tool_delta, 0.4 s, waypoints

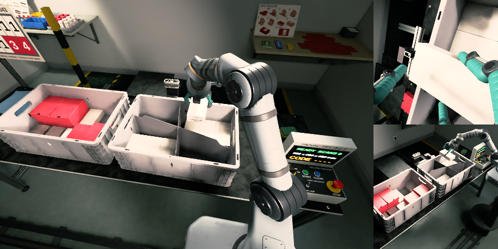R 65 567 669, 9 86 50, 77 26 -58, 105. Base. Head 10 49. Camera 870, 0 75 66, 100 0 0

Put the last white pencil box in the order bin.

R453412501502499498483 B500501500
